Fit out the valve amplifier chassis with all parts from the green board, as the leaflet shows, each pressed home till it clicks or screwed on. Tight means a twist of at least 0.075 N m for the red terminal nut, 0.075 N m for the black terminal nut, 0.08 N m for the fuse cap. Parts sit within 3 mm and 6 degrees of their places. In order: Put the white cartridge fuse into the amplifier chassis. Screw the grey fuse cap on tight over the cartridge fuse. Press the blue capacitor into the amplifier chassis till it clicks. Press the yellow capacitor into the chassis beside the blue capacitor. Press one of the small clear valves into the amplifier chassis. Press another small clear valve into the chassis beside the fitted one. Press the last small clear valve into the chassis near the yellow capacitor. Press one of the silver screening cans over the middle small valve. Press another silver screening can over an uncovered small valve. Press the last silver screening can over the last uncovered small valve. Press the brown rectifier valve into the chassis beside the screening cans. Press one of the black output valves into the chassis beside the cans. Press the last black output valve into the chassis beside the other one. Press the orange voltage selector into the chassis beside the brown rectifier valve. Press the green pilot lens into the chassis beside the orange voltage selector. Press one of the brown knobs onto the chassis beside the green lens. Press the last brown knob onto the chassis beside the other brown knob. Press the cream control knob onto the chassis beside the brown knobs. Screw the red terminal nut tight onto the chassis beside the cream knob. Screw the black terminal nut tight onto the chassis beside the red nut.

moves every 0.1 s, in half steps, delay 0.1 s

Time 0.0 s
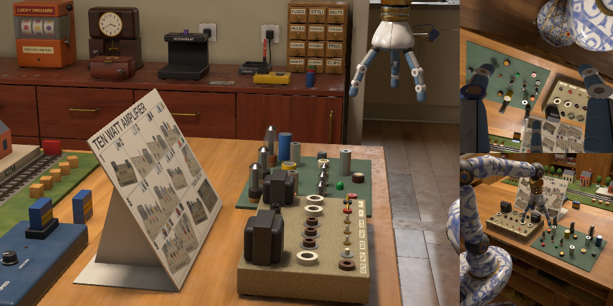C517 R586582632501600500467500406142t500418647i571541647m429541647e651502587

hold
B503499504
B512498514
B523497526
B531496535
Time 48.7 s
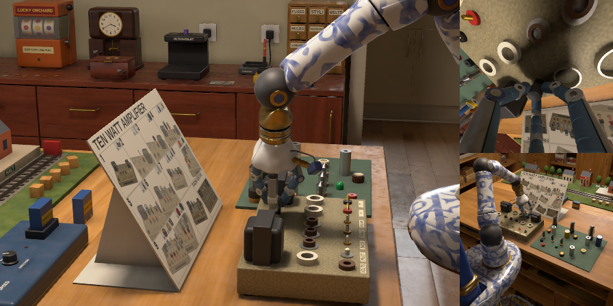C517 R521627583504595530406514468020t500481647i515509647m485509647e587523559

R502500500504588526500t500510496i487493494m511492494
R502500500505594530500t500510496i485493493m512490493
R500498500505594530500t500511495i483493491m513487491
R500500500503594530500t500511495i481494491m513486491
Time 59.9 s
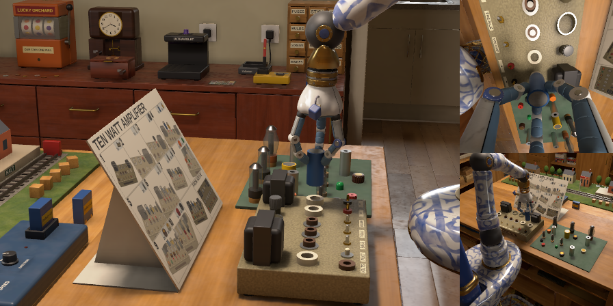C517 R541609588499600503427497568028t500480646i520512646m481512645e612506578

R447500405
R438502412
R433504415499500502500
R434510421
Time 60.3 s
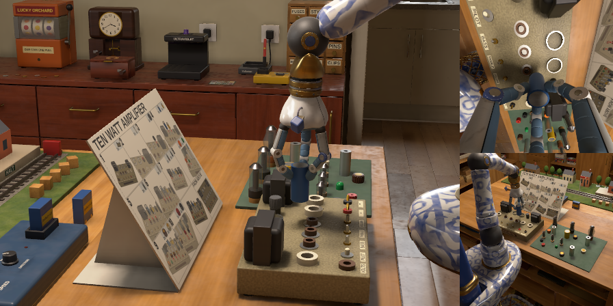C517 R531609570499600503427498568028t500480646i520512646m481512645e605510570

R443516431
R463520457
R481522480e483518479
R493514496
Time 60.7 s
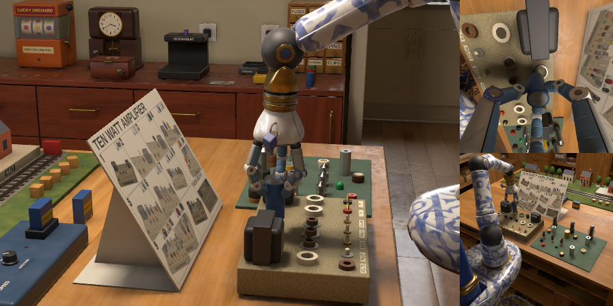C517 R519613555498600503427497568028t500480646i520512646m481512645e595518559

R496506499
hold
hold
hold
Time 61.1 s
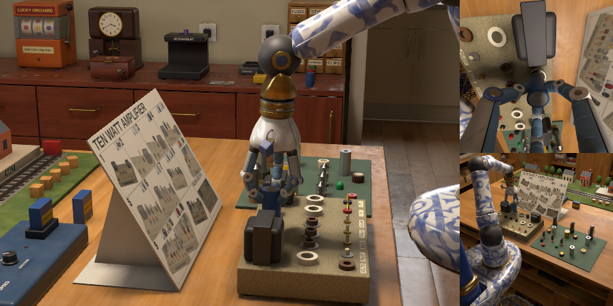C517 R518614555498600502427497568028t500480646i520512646m481512645e594519559

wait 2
R500502500
R496506501i469481478m528483481
R497508503
R499510502
R500510500
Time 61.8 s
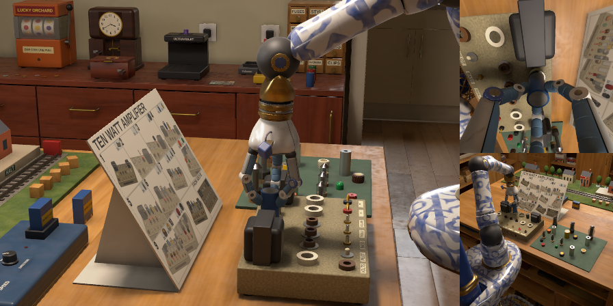C517 R518616555498600502427497568028t500480646i520512646m481512645e593519558

R500510500
R500510500
R500510500
R500510500
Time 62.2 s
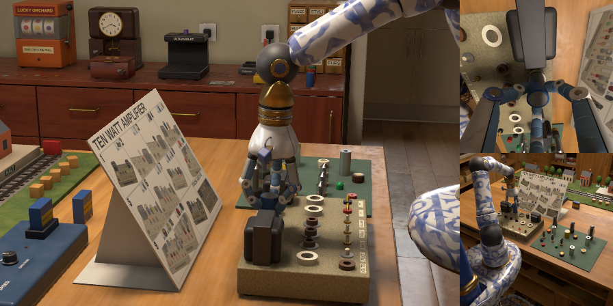C517 R518618555498600502427497568028t500480646i520512646m481512645e593520558

R500512500
R500514500
R500514500
R500516500
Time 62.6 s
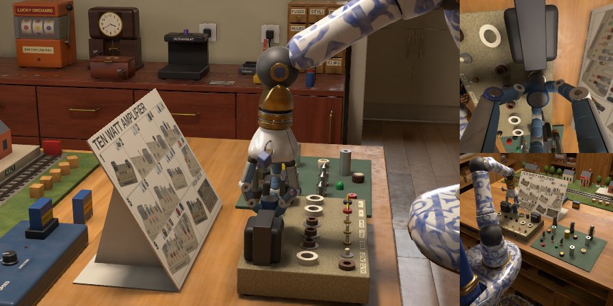C517 R518619555498600502427497568028t500480646i520512646m481512645e592520558

R500520500
R500522500
R500500500500500500500t500525486i470482480
hold
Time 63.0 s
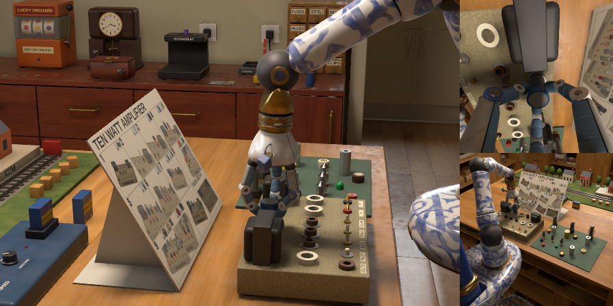C517 R518621555497600502427497568028t500480646i520512646m481512645e592521558

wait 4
Rt500524487i471483481m528483482
R500500498t500512495i485491493m514491493
Rt500499500i499500500m501500500
R500498500i501500500m499500500
R500500500
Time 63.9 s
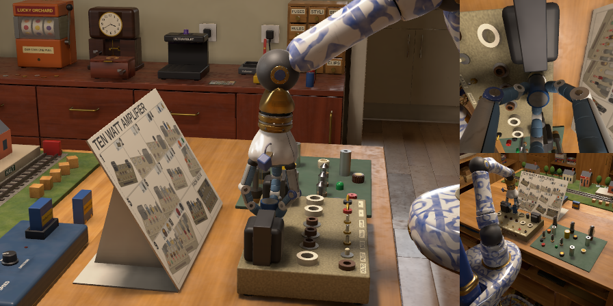C517 R518620555498600502427497568032t500478646i522513647m479513646e592520558

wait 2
R500498500t500498500i501501500m499501500
Rt500495500i503502500m497502500
R500496500t500495499i504502499m497502499
R500492500t500496500i502501500m498501500
R502472508
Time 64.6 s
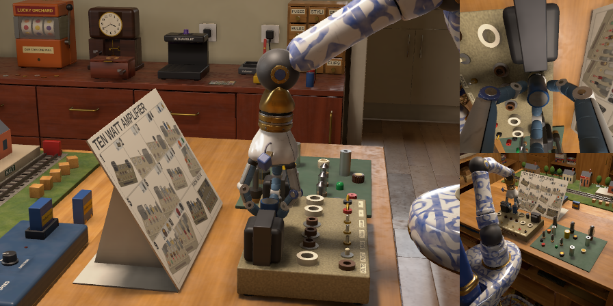C517 R518620555498600502427497568040t500473646i525515646m476515645e592520558

R503452520500498500500t500497501i501500501m498500501
R507450550500494498500
R512462579500488498500t500498500
R516482597500486498500
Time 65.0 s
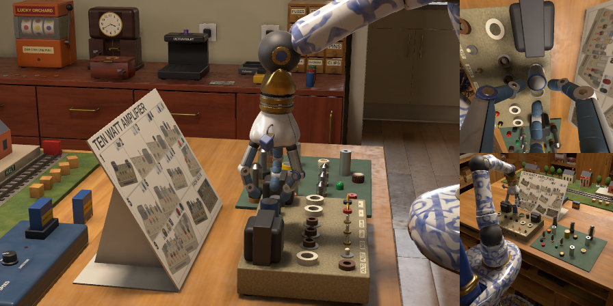C517 R519611563498600502425497566043t500470647i526515647m474515646e596515565

R518496603500486498500
R516502605502488500500
R514502606502488500500
R516502603500486498500
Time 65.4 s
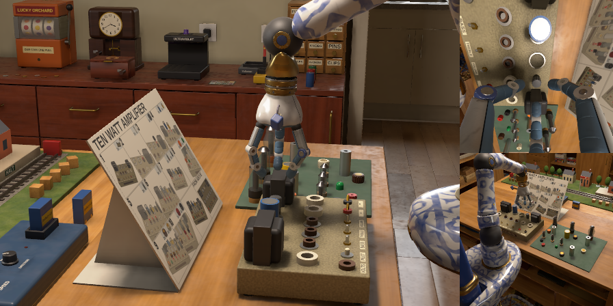C517 R523610585498600501418498558044t500470646i526515647m474515646e597512574

R516504605500486498500
R516504605502488500500
R516504603502488500500e488502527
R516502603502486500500e484504526
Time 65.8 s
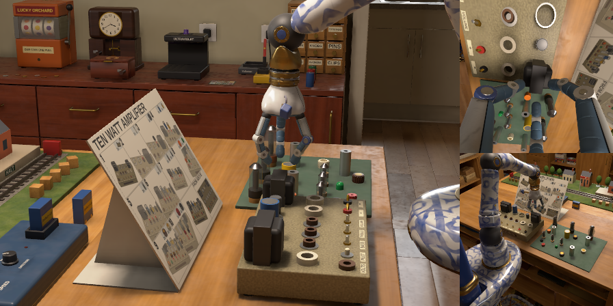C517 R526611605499600500414499550044t500470646i526515647m474515646e596512580

R516502603502486500500
R516504605500488500500
R516504603500488498500
R516502603501488498500
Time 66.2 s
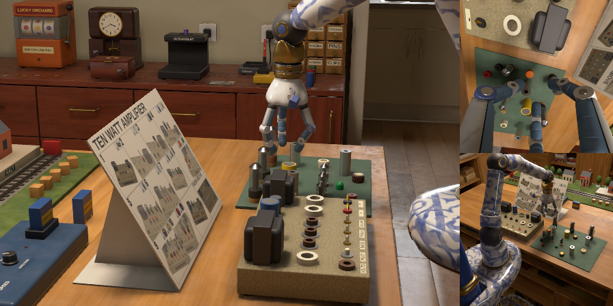C517 R530611630499600500408499540044t500470646i526515647m474515646e591514590

R518506603502486500500
R517516601500484500500
R513530593500486500500
R510550570502492500500
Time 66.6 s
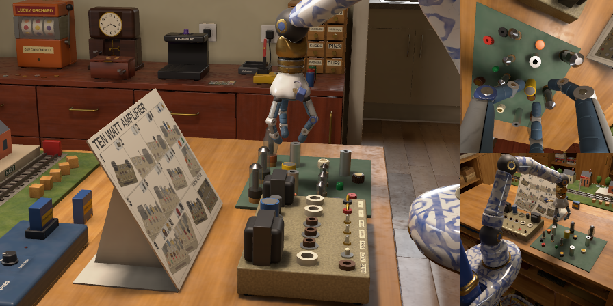C517 R534614652500600499405500530044t500470646i526515647m474515646e585518601

R506564544
R503554522
R502536508
R502518500
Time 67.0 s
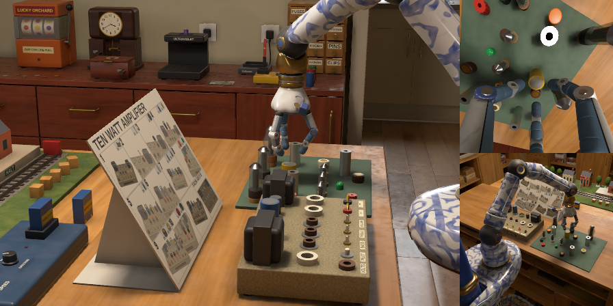C517 R535626661501600500404501527044t500470646i526515647m474515646e580523606

R500506500
R500502500
hold
hold
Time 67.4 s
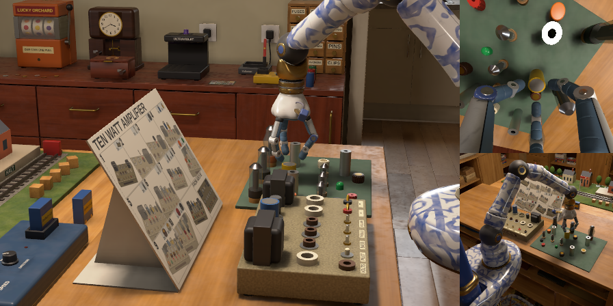C517 R535628661500600500404500528044t500470646i526515647m474515646e580523606

hold
hold
R500520498e489510498
R500538498e482518502
R500540500e485516506
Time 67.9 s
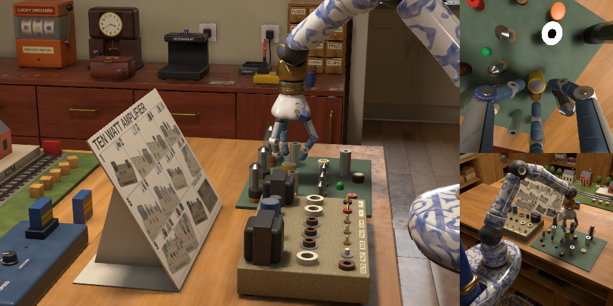C517 R535630660500600500404500528044t500470646i526515647m474515646e578525606

R500530500t500502500i497498500m502499500e489510507
R500518500t500505500i495497500m504498500e493506504
Re498504500
Rt500505500i495497499m504498500
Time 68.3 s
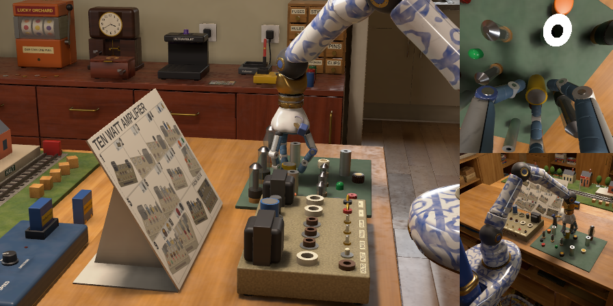C517 R535636660500600500404500528038t500473646i523513647m476514646e576527607

R500500500t500504500i495497499m504498500
R500500500t500505500i495497500m504498500
Rt500504498i495497498m505497498
Rt500513494i483490491m516490492
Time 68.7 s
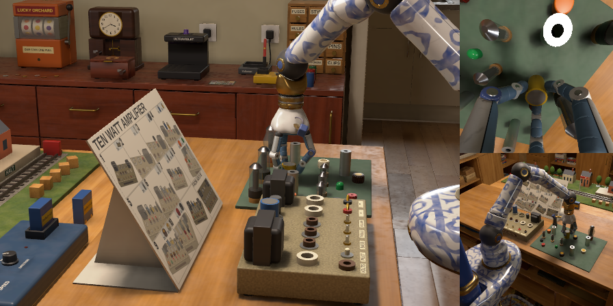C517 R535636660500600500404500528032t500476647i520512647m479512647e576527607

Rt500522489i472484482m527484483
Rt500522489i472484482m527485483
Rt500517492i479487487m521489488
R500494500
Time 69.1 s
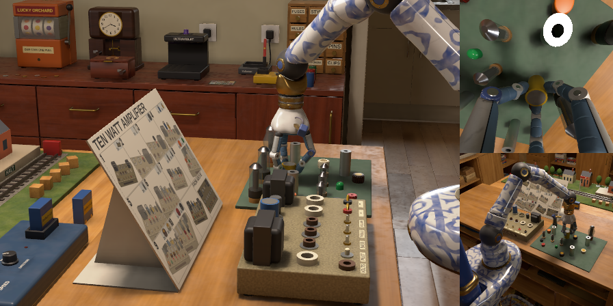C517 R535636660500600500404500528028t500478646i519511646m480511646e576527607

R500474500
R501448498
R503424487
R506414472
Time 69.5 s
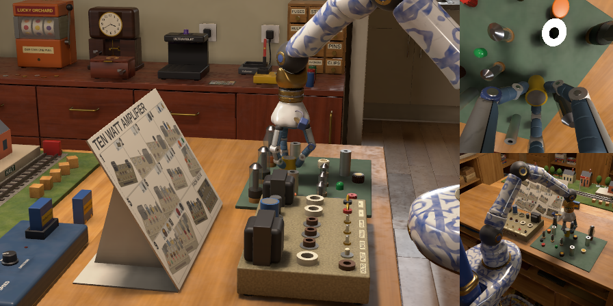C517 R535628660500600500404500528029t500478646i519511646m480511646e581522605

R510430444t500519491i476485485m524487486
R515452423t500521489i473484482m527486483
R518474408t500524487i470482479m529484480
R520490399
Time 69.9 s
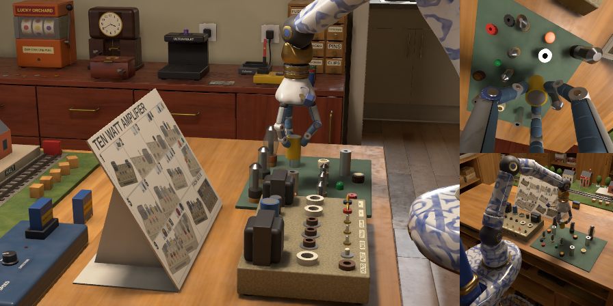C517 R538615647500600501404500528028t500478646i519511646m481511646e592513595

R519498397t500523488m529484481
R518498399
R518498399
R516498400t500521490i473484482m526486484
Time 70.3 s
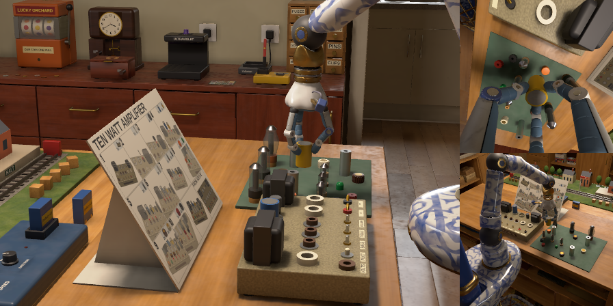C517 R541614625500600501404500528028t500478646i519511646m481511646e603508589

R513498398t500522489i472483481m527485483
R507496398t500523488i470482479m529484481
R499496398e517494476
R489498398
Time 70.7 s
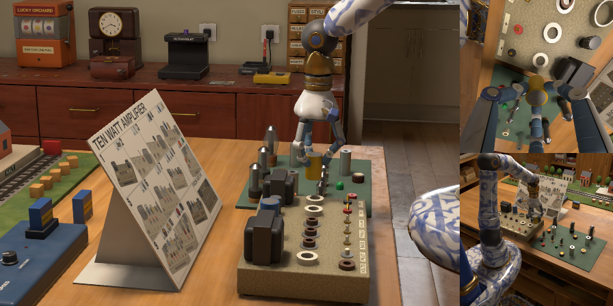C517 R543614603500600501404500528028t500478646i519511646m481511646e610506584

R473498402
R459498411498498500500t500521490i473484482m526486484
R439498424t500523488i470482479m529484481
R425500433
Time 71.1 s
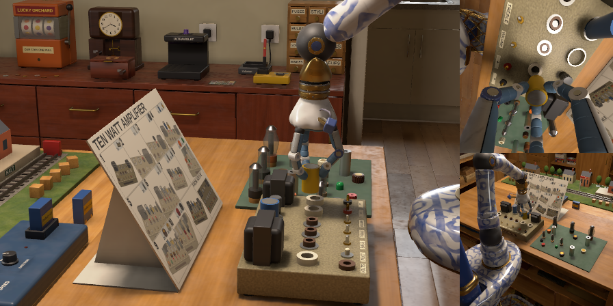C517 R536613582500600501404500527028t500478646i519511646m481511646e604508577

R424508446498500500500
R433514458
R455518473
R477520489
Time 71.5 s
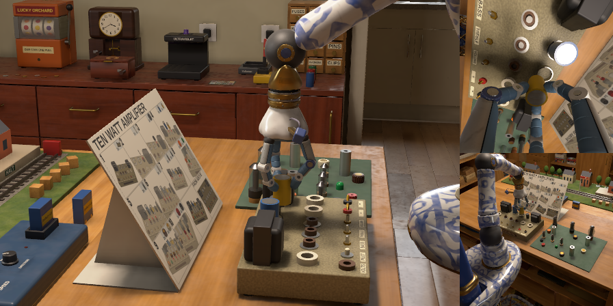C517 R522615572501600501404501527028t500478646i519511646m481511646e594514571

R491514498
Rt500518491i476486485m523488487
Rt500516493i478487487m521489489
R500500500
